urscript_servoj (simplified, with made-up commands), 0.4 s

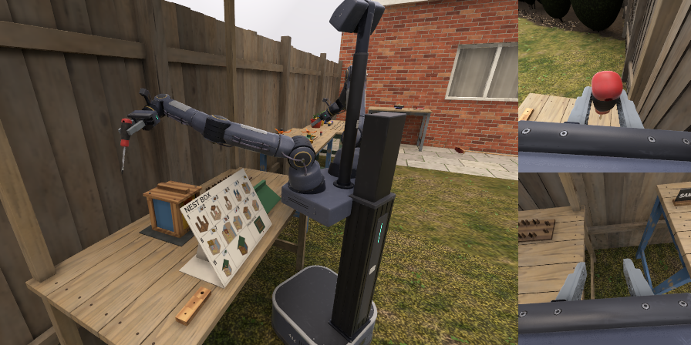R joints 0 19 -49 93 61 57 75, 516 -431 368, 70 33 -64, 43 -90 0, 50. L joints 52 57 79 38 27 -106 79, 416 750 469, -48 80 -35, 86 50 -2, 32. Torso joints 582. Base. Camera -582 916 641, 74 -58 -35, -62 -79 0
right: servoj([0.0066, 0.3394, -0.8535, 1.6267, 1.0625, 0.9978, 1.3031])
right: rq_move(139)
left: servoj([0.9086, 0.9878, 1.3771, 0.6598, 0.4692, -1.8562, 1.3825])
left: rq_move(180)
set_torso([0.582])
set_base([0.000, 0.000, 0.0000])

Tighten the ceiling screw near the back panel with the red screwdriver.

right: servoj([0.0051, 0.3377, -0.8544, 1.6262, 1.0607, 0.9984, 1.3050])
left: servoj([0.8313, 1.1048, 1.4935, 0.5685, 0.5657, -1.9326, 1.5245])
left: rq_move(255)
set_base([0.000, 0.000, -0.0007])
